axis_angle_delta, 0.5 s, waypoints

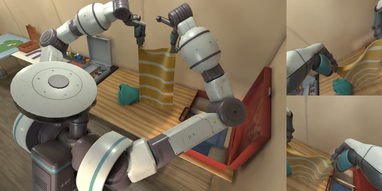R 744 -144 578, 0 17 -99, 100 -1 0, 0, tips 21 56 151, 33 68 155, 5 65 153. L 743 83 582, 0 0 -100, -100 1 0, 0, tips 23 -53 152, 30 -68 156, 5 -61 153. Base. Camera -73 -434 1006, 62 39 -67, 50 -87 -4

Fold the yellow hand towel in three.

right position: 0.0 0.0 0.0; gripper: 0.0; thumb: 0.5 2.9 -1.5; index: -0.4 -2.2 -1.1; middle: 0.1 -0.9 -0.5
left position: 0.0 0.0 0.0; thumb: 0.3 -3.3 -1.6; index: -0.2 2.8 -1.3; middle: 0.1 0.8 -0.5
base: 0.0 0.0 0.0
